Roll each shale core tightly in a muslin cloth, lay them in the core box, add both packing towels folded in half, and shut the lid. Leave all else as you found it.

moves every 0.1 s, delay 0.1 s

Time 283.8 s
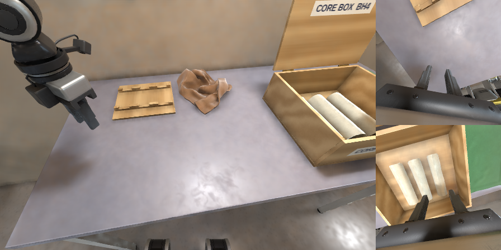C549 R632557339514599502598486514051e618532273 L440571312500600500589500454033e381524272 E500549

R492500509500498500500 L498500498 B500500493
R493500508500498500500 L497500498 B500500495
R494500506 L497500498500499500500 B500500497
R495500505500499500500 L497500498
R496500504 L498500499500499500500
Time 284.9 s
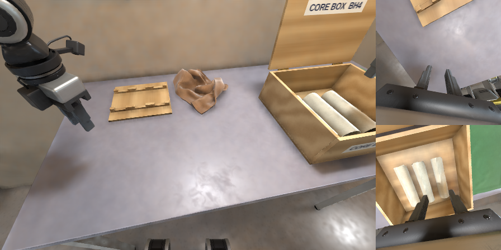C549 R627557344514599502597486517051e615532277 L438571310500600500589500455033e380524269 E500549

R494500500500495500500
R491500499500492500500e504497495
R488500499500489500500e505495494
R484500499500487501500
R482501500500485501500
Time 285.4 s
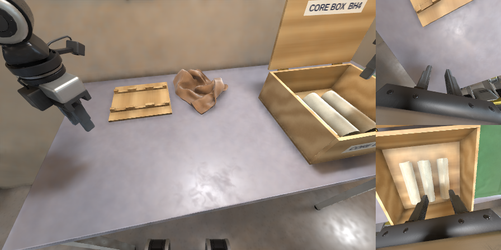C549 R623557344513599504594486531051e617531276 L438571310500600500589500455033e380524269 E500549

R482501500501484501500e504499496
R482501500501485500500e503498496
R482501501500485500500e501499499
R481501502500484501500
R481501502500484501500
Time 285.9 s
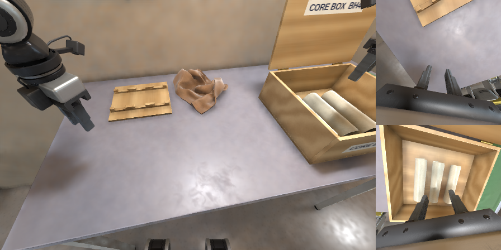C549 R612557344510599509580487559051e618531274 L438570310500600500589500455033e380524269 E500549

R482502502500485501500
R482502503500485501500
R482502503500484500500
R481502503501484500500
R481502503501485501500
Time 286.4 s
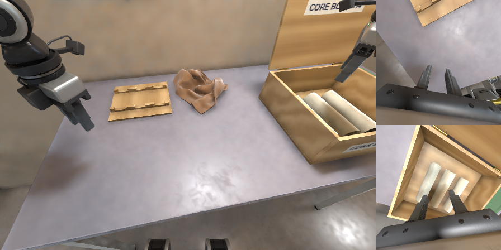C549 R603558345507599511561487578051e617532275 L438570310500600500589500455033e380524269 E500549

R482502503500485501500
R482502503500485500500
R482502504500485500500
R481502504500484501500
R482502504500484501500
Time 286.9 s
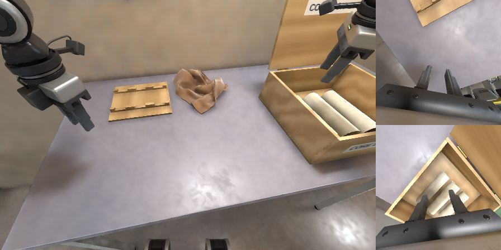C549 R592559347502599513534487593051e615533278 L438570310500600500589500455033e380524269 E500549

R482502504501485501500
R482502504501485500500
R482502504501485500500
R482503505501485498500 L500500500500502500500
R483503506503485497500 L501500500500503500500
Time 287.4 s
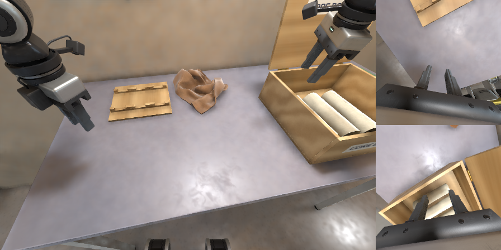C549 R582561350499599515506486599051e612534282 L438570310500600500589500454033e380524269 E500549

R483502506504486495500 L502500500500504500500
R483502506504486495500e495497506 L503500500500505500503
R482503507504486495500 L503501501500505500500
R482503507504486495500 L504501501500505500500
R482503507505486495500 L505501501500505500500
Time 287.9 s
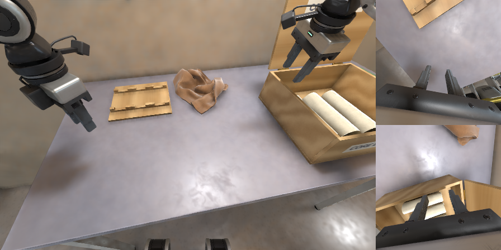C549 R572562353503598522478479595051e609534285 L440571311500600500585500447036e381524271 E500549

R483503508505486495500 L506501501500505500500
R482503509504486495500 L507501501500504500500
R481503509504486494500 L508501501500504500500
R481503510505487495500 L509501501500505500500
R482504510505487495500 L509502502500505500500
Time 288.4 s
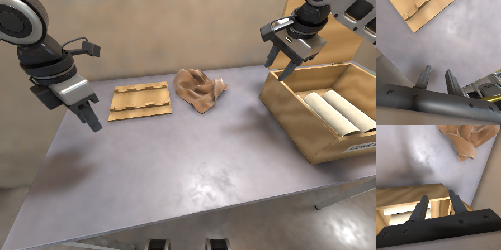C549 R563563358505595531452475584051e604534289 L444571311500600500580500440036e383524274 E500549

R482505511504486495500 L510502502500505500500
R482505512504486495500 L511502502500504499500
R482505513504486495500 L512502502500504499500
R483505513504486495500 L513502502500505500503
R482506514505486495500 L514502502500505500500
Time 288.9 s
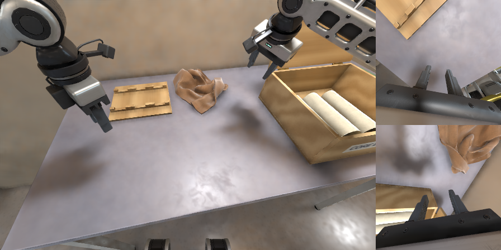C549 R554566364505592539432475569051e600535293 L449572312500600500575500434037e385524278 E500549

R482506515505486495500 L514502502500505500500
R483507515504486495500 L514502503500505500500
R483507516504486495500 L515502503500505500500
R484508518505486495500 L516503503500504500500
R484508519505486494500 L517503503500504500503e512498512
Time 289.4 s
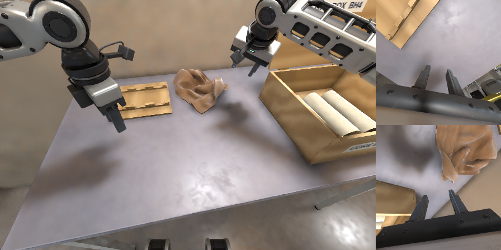C549 R543570373502588548413478543051e593537297 L458573314500600500568500427039e392524285 E500549

R485510520505488493500 L520504505500504500500e515498514
R485513523505489492503 L523504508500504500500e519497516
R485518529505489491500 L529506514500503500500
R486522533505490490500 L535507521500502500503
R487523533505492490500 L537509522500502499500
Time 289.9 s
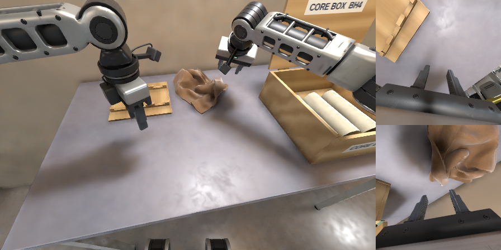C549 R535578387505583556403490522054e581539303 L472576320499600499563500422045e405524296 E500549

R489521530505493491500 L534508521501502499500
R491516524504494494500 L526506516501502500500
R494511517502496496500 L518504511
R497506508 L510502506
R499501502501500499500
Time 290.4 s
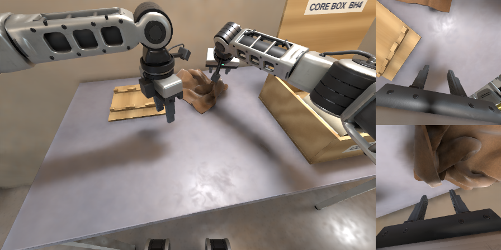C549 R531586398508579560401500513054e568541306 L485579328500600500561500421045e418525302 E500549

R500500500501500500500
hold
hold
R501501501
R501503501500500500497
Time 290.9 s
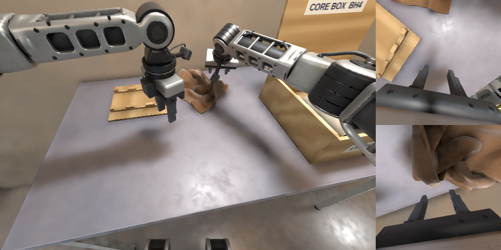C549 R531586399508579561401500513054e568542306 L485579328500600500561500421045e418525302 E500549

R500506502
R500508502
R500510503
R501511503500500500497
R500512503
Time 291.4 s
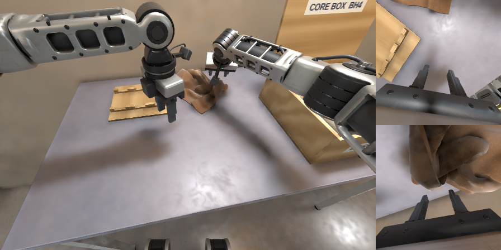C549 R531590400508579561401500513048e567543306 L485579328500600500561500421045e417525302 E500549

R500512503
R501510502
R501508502
R500506502
R499505501500500500497
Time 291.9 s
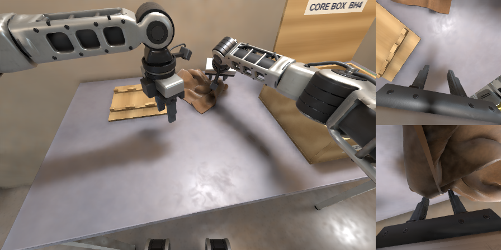C549 R532596401508579561401500513048e563546306 L485579328500600500561500421045e417525302 E500549

hold
hold
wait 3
R500500500500500500494
hold
hold
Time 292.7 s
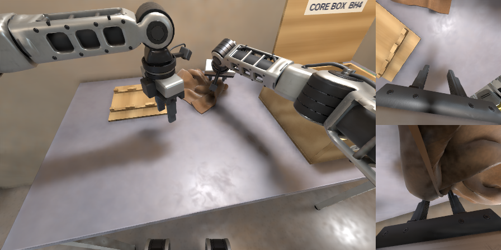C549 R531597401508579561401500513044e563546306 L485579328500600500561500421045e417525302 E500549

hold
R500500500500500500492
hold
hold
hold
R500500500500500500490
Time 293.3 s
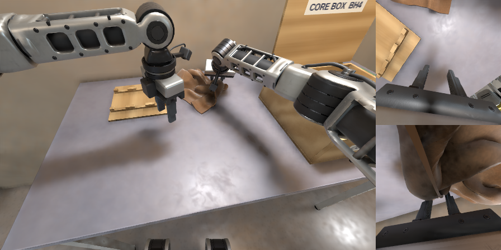C549 R531597401508579561401500513031e563546306 L485579328500600500561500421045e417525302 E500549

R500500500500500500490
hold
hold
R500500500500500500494
hold
hold
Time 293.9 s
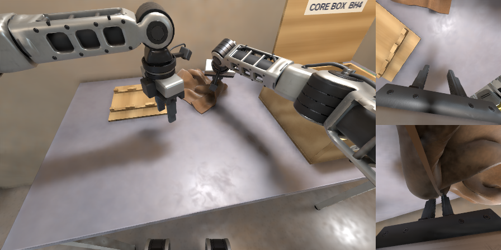C549 R531597401508579561401500513015e563546306 L485579328500600500561500421045e417525302 E500549

hold
R500500500500500500494
hold
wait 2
R500500500500500500495
hold
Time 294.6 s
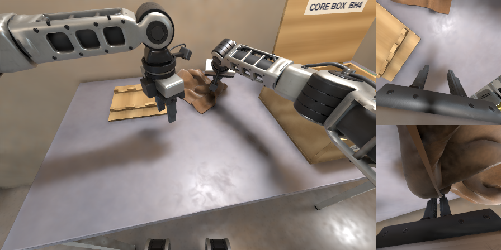C549 R531597401508579561401500513006e563546306 L485579328500600500561500421045e417525302 E500549

hold
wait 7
R501497500
R501492499
R502487498
R503484496
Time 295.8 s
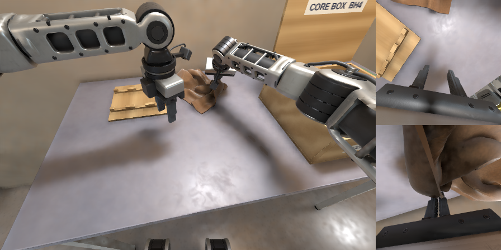C549 R532594401508579561401500513006e565545306 L485579328500600500561500421045e417525302 E500549

R505482495500501500500e512489500
R507482493499502500500
R510484491498504501500
R513486490497506501500
R517488488497507501500
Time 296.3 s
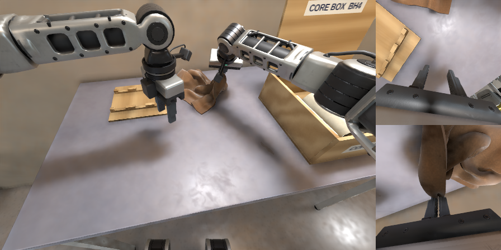C549 R537585397511580559402500519006e572540305 L485580328500600500561500421045e417526302 E500549

R519489487497507501500
R520491486497507500500
R519493486497507500500
R518495485497509501500
R518497484497511501500
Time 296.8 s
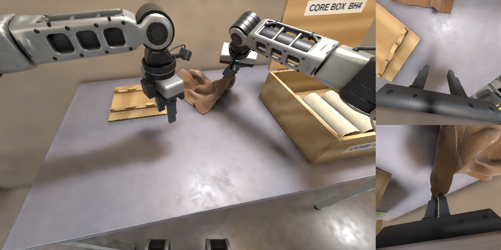C549 R547581389517583553405500532006e581538303 L485580328500600500561500421045e417526302 E500549

R517498483497512501500
R517498483497512501500
R515498484497510501500
R513499485498509501500
R510500488498507501500
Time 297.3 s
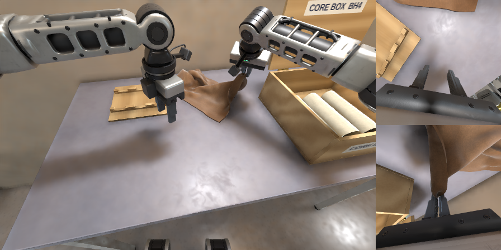C549 R555579380525586545413499550006e587538300 L485580328500600500561500421045e417526302 E500549

R506501492498505501500
R503500496
hold
hold
hold
R500500500 L505500502500500499500
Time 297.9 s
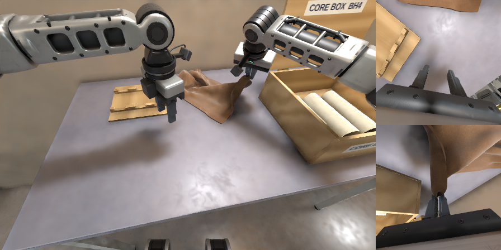C549 R557579378526587542415500553006e588538300 L485580328500600500561500421045e417526302 E500549

L512501505501500498500
L520503508502499497500
L526504510503498497500
L530505512504498496500
L532506513504498495497
